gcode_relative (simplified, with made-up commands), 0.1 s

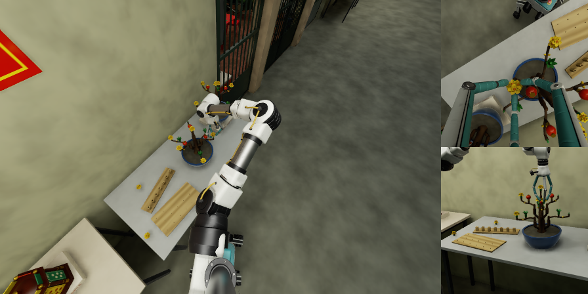R 107 -738 351, 0 0 -100, 100 4 0, 31, tips 0 -22 198, 19 11 199, -18 11 199. Base. Head -83 58. Camera -22 -82 1255, 6 -52 -85, -99 -12 0

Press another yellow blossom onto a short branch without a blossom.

G91 G1 X0.1 Y-0.1 Z-1.8 A0.0 B0.0 C0.0 S16.3
